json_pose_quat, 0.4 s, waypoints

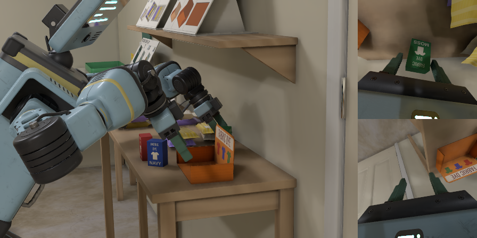R 414 -333 129, 52 15 -84, 5 98 21, 60. L 649 92 54, 51 -27 -82, 47 88 0, 73. Base. Camera 116 -1609 461, 22 96 -20, 97 -23 -3
{"right": {"position": [0.414, -0.333, 0.129], "rotation": [0.267, 0.050, 0.958, 0.095], "gripper": 0.060}, "left": {"position": [0.649, 0.092, 0.054], "rotation": [0.294, 0.232, 0.924, -0.074], "gripper": 0.073}, "base": [0.000, 0.000, 0.000]}

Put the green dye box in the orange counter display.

{"left": {"position": [0.650, 0.092, 0.054], "rotation": [0.295, 0.228, 0.925, -0.073], "gripper": 0.044}}
